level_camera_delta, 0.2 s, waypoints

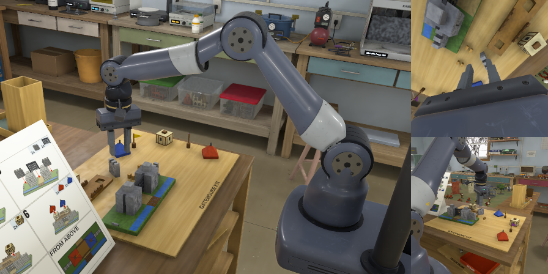R -202 527 943, 0 100 -3, -86 -1 -51, 31. Base. Camera 622, 3 45 89, 100 -7 0

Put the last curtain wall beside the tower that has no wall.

R486510503502487500500 B500500500
